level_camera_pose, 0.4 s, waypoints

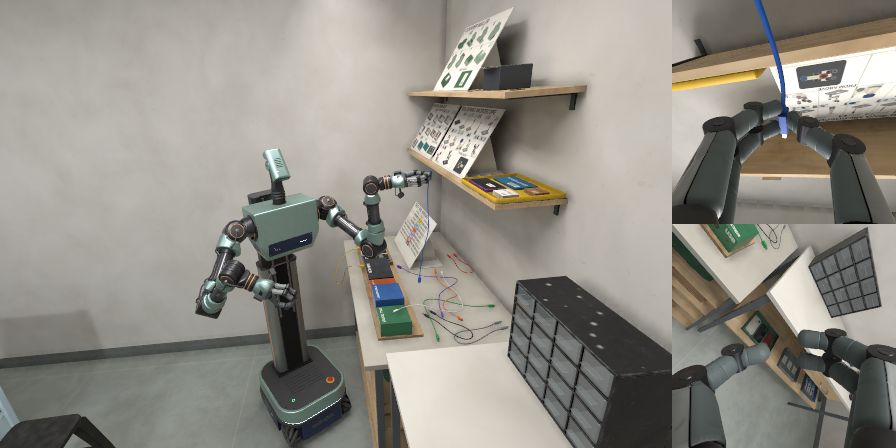R -196 668 1026, 85 51 -10, 42 -78 -47, 24, tips 0 -21 129, 12 20 131, -12 20 131. L 350 354 1426, 99 -13 -9, 6 -23 97, 2, tips 0 10 145, 12 -10 146, -12 -10 147. Base. Camera 1800, -3 35 93, 100 8 0
R451667506585551490542422453024t500500500i500500500m500500500 L587589606599487491506477597002t500500500i500500500m500500500 B500500500

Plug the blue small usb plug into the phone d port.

R451667507585551490542422453024 L588589607599487490507477597000t500487494i500510496m500511495
